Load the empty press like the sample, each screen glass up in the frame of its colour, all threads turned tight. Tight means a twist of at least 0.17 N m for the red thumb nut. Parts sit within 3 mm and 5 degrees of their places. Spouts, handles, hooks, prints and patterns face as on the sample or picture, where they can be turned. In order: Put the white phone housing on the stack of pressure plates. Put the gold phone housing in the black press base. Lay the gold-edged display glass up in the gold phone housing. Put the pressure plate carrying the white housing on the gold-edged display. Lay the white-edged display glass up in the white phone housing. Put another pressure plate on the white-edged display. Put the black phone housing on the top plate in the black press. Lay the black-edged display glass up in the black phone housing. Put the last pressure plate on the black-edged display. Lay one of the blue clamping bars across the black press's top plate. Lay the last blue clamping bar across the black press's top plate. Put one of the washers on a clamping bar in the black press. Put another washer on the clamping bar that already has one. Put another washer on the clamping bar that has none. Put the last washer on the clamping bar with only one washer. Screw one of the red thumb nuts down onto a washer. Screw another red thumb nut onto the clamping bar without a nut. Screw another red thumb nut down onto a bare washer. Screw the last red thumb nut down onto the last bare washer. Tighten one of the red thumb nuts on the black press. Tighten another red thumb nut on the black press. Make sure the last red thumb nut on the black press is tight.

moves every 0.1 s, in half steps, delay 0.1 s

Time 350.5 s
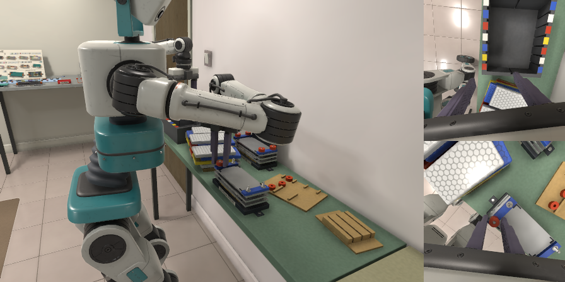C523 R508605463500600500592500461031e535544393 L469583557500600500576500564090e404530590

R500500500500384500500
R500498500500384500500
R500500500501384502500
R500500500501384502500
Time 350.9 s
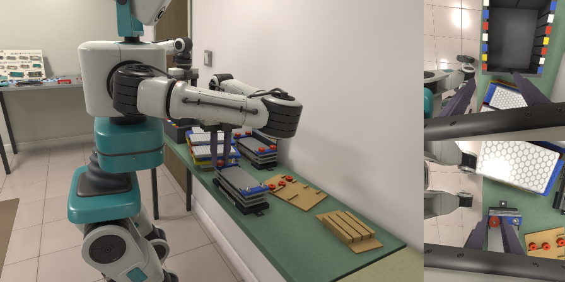C523 R508605463500600500589500545031e535541393 L469583557500600500576500564090e404530590

R500500500500384500500
R501500502500384500500
R501500502500384500500
R500500500500384500500
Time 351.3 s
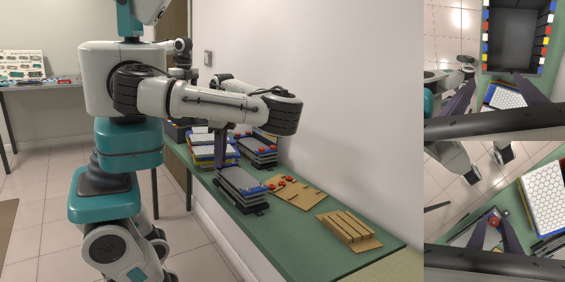C523 R508605463500600500523500597031e535540393 L469583557500600500576500564090e404530590

R499500498500384500500
R499500498500384500500
R500498500500384500500
R500498500500384500500e501488502
